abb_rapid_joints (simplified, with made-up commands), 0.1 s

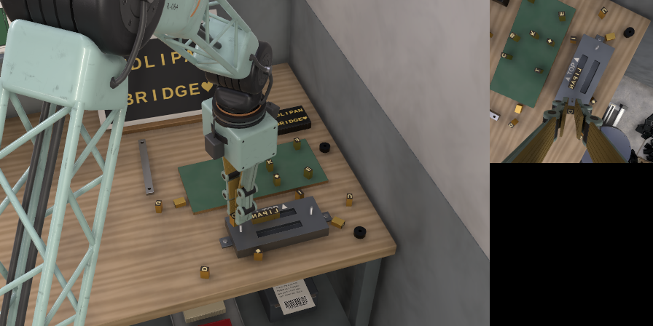R joints -14 32 108 1 42 33, 722 175 91, -2 1 -100, -34 -94 0, 15. Torso joints 17. Base. Camera 30 -366 1077, 57 43 -70, 59 -81 -1
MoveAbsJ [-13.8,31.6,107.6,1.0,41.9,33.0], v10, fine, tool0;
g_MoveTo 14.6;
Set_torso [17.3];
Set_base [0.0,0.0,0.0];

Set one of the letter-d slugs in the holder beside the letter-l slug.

MoveAbsJ [-11.4,34.0,102.7,0.0,43.4,39.7], v400, fine, tool0;
g_MoveTo 0.0;
Set_base [-0.1,0.1,0.0];
